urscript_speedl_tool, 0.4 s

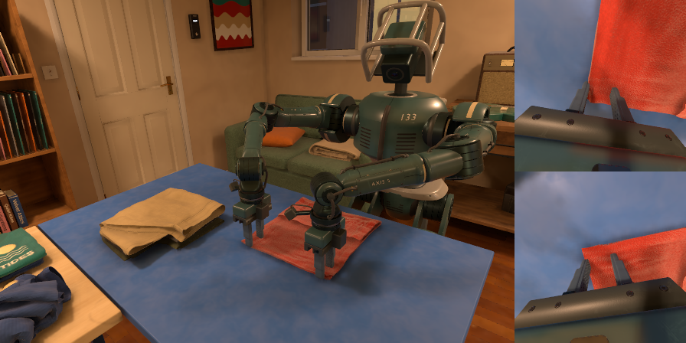R -38 515 778, 0 100 -1, 63 1 78, 38. L 132 516 637, 0 100 -1, 63 1 77, 38. Base. Camera 1311, -2 37 93, 100 6 0

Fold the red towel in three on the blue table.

speedl(in_tool([0.000, 0.008, 0.001, 0.00, 0.00, 0.00]), a=5) # right
rq_move(187) # right
speedl(in_tool([-0.001, 0.008, -0.001, 0.01, 0.00, 0.00]), a=5) # left
rq_move(188) # left
set_base([0.000, 0.000, 0.000])
